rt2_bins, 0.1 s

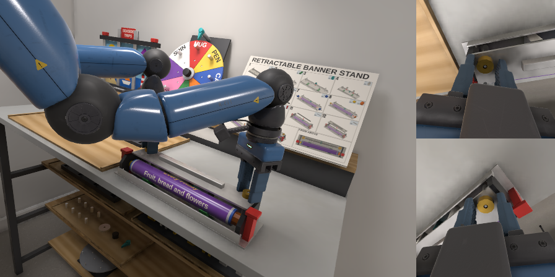R 508 -499 996, 0 0 -100, -52 -85 0, 35. L 513 -188 996, 0 0 -100, -40 -92 0, 35. Base. Camera 52 -643 1258, 82 48 -32, 54 -83 15

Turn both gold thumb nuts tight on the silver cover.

0 125 128 134 126 126 128 159 125 128 134 128 128 128 160 128 128 128
